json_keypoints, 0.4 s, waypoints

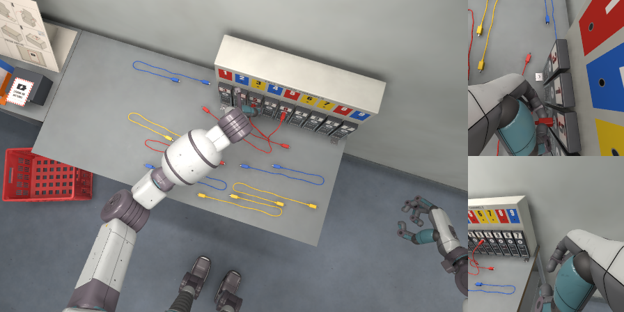R 651 -404 265, -8 59 -80, 100 5 -6, 13, tips 24 34 133, 26 82 135, 9 54 93. L 811 151 126, 62 -47 -63, 18 -69 70, 0, tips 20 -44 131, 27 -71 137, 9 -56 78. Base. Camera 463 57 1286, 14 7 -99, 43 -90 -1
{"right": {"points": [660.7, -475.1, 361.1, 634.2, -405.2, 265.7, 667.5, -403.5, 263.6], "thumb": [24.3, 34.3, 132.9], "index": [25.9, 81.7, 135.1], "middle": [8.7, 54.4, 92.6]}, "left": {"points": [736.2, 207.4, 201.6, 812.6, 144.3, 133.1, 808.9, 158.2, 119.1], "thumb": [19.9, -44.4, 131.4], "index": [26.9, -70.6, 136.6], "middle": [9.0, -56.2, 78.3]}, "base": [0.0, 0.0, 0.000]}

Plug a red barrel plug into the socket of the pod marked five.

{"right": {"points": [662.6, -474.8, 359.3, 635.9, -404.9, 264.0, 669.1, -403.2, 261.7], "thumb": [24.3, 33.8, 133.0], "middle": [8.7, 54.3, 91.9]}, "left": {"points": [738.9, 207.5, 204.7, 814.0, 145.3, 134.0, 809.6, 159.4, 119.9], "thumb": [28.1, -70.1, 116.7], "index": [33.1, -43.2, 115.5], "middle": [9.0, -56.2, 78.2]}, "base": [0.0, -0.1, 0.000]}
